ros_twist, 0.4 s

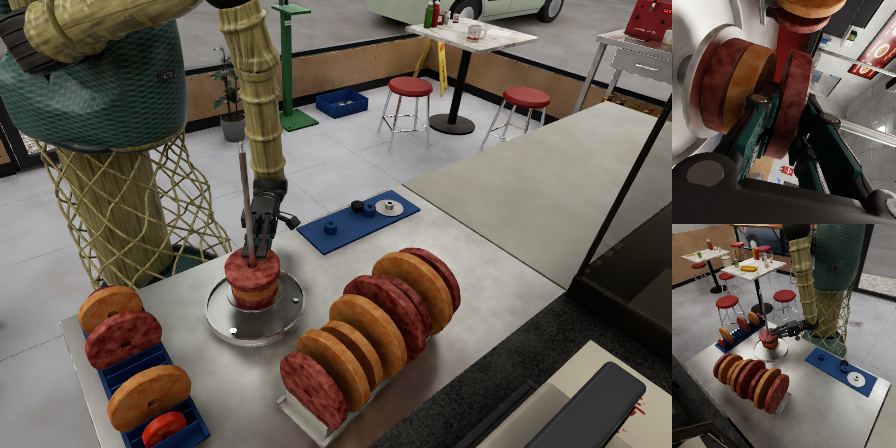R 664 -300 120, 40 -91 -14, 6 -13 99, 20. Camera 1090 -872 744, -31 73 -60, 90 42 5

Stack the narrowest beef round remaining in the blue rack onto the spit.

twist: {linear: {x: 0.000, y: 0.000, z: 0.000}, angular: {x: 0.01, y: 0.00, z: 0.00}}
gripper: {position: 0.035}
